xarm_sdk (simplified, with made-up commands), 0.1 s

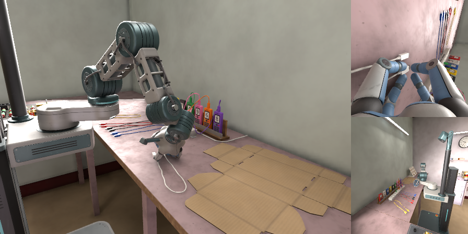R 388 -208 26, 21 74 -64, 81 23 54, 21, tips 0 -22 156, 18 0 155, 0 17 156, -22 0 156. Base. Camera -42 -921 416, 54 79 -30, 83 -56 1
arm.set_servo_cartesian([388.0, -208.3, 25.9, 140.1, -33.1, 130.7])
arm.set_gripper_position(110)
arm.move_thumb(0.0, -22.2, 156.2)
arm.move_index(17.6, 0.0, 155.5)
arm.move_middle(0.0, 17.5, 155.7)
arm.move_ring(-21.8, 0.0, 156.3)
base.move(0.0, 0.0, 0.0)

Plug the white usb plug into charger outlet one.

arm.set_servo_cartesian([386.5, -206.8, 32.8, 140.1, -33.1, 130.7])
arm.set_gripper_position(106)
arm.move_thumb(0.0, -21.9, 156.3)
arm.move_index(17.6, 0.0, 155.6)
arm.move_middle(0.0, 17.1, 155.5)
arm.move_ring(-20.8, 0.0, 156.1)
base.move(-0.1, 0.0, 0.0)
